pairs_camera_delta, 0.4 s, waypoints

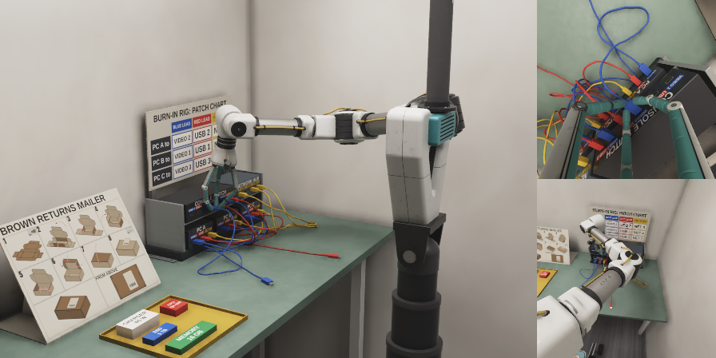R -165 88 2221, -16 93 33, -93 -26 27, 15, tips 0 -9 198, 16 10 200, -12 7 201. Base. Camera 781, 0 -97 -25

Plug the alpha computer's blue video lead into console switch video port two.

position x=+49 y=-44 z=-35 rotation rx=+0.1 ry=-8.1 rz=-2.3 grip=-5 thumb thumb_x=+0 thumb_y=-1 thumb_z=+1 index index_x=+4 index_y=-1 index_z=+0 middle middle_x=-1 middle_y=-2 middle_z=+1 | base forward=+0 left=+0 turn_left=+0.0
